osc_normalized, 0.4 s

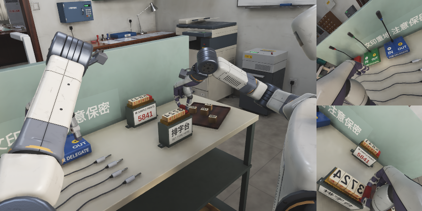R 515 -372 895, 0 -1 -100, 94 -34 1, 16, tips 15 25 124, 16 67 125, 6 45 63, -10 43 56, -22 42 51. L 619 126 1012, 0 0 -100, -100 0 0, 96, tips 15 12 123, 21 -106 124, 4 -106 125, -13 -107 122, -28 -104 102. Camera 137 462 1295, 47 -79 -40, -87 -49 -5

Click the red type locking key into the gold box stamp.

[0.000, 0.001, -0.065, 0.000, 0.000, 0.000, 0.98, 0.000, 0.000, 0.000, 0.000, 0.000, 0.000, 0.000, 0.000, 0.000, 0.000, 0.000, 0.000, 0.000, 0.000, 0.000, 0.000, 0.000, 0.000, 0.000, 0.000, 0.000, -1.00, 0.000, 0.000, 0.000, 0.000, 0.000, 0.000, 0.000, 0.000, 0.000, 0.000, 0.000, 0.000, 0.000, 0.000, 0.000]
